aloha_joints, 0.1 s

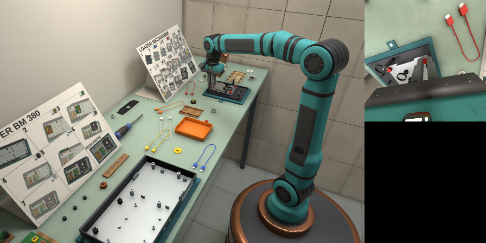R joints 1 0 106 0 74 68, 645 -8 901, 0 0 -100, 93 37 0, 11. Base. Camera -303 898 1613, 64 -49 -59, -60 -80 0
[0.014, -0.005, 1.856, 0.000, 1.289, 1.183, 0.10, 0.000, 0.000, 0.000]

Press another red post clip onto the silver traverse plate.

[0.013, -0.003, 1.867, 0.000, 1.277, 1.184, 0.00, 0.000, 0.000, 0.000]
